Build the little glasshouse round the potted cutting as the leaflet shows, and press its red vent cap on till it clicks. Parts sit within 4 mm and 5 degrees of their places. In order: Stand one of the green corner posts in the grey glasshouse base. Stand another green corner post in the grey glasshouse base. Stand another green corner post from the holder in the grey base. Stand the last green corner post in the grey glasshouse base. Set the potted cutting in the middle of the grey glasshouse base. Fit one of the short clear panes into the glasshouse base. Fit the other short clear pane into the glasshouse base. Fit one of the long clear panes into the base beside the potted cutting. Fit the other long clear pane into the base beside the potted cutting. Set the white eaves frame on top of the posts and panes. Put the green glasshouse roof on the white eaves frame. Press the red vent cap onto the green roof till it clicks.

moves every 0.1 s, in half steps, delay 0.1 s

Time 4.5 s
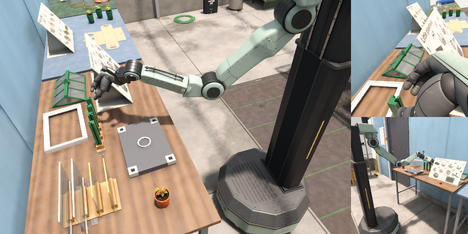C542 R399669489432570476467500595036t520529649i531583650m508583650r487548580e532660479

hold
hold
R494508497
R482522496
R473530493
R469532490
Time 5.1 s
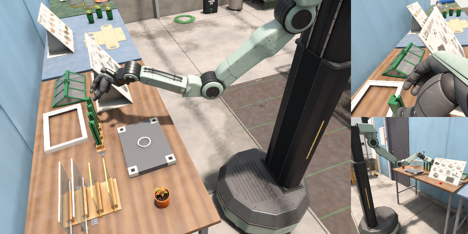C542 R397671489432570477467500595036t520529649i531583650m508584650r487548580e531659479

R473528491
R481520494500502502500
R490510497
R498504498500500500500
hold
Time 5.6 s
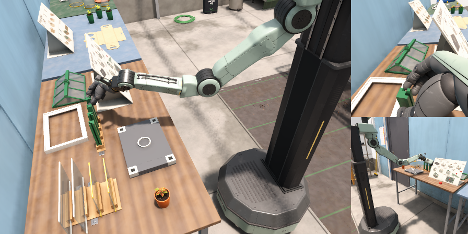C542 R390678487432569477468500595036t520529649i531583650m508584650r487548580e527655478

hold
Rt500503500i500496500m500497500
Rt500506500i500494500m500494500
Rt500506500i500493500
Rt500505500i500493500m500494500
Rt500504500i500493500m500494500
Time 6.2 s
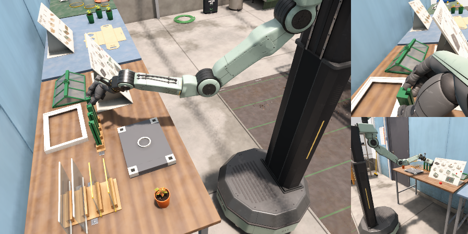C542 R390678487432569477468500595026t520534649i531578650m508579650r487548580e527655478

Rt500504500i500493500m500494500
Rt500500499i500498499m500494499
Rt500507498i499496498m500498498r500500499
Rt501516495i499493497m500495497r500500497
Rt502525492i498489496m500492496r500500496
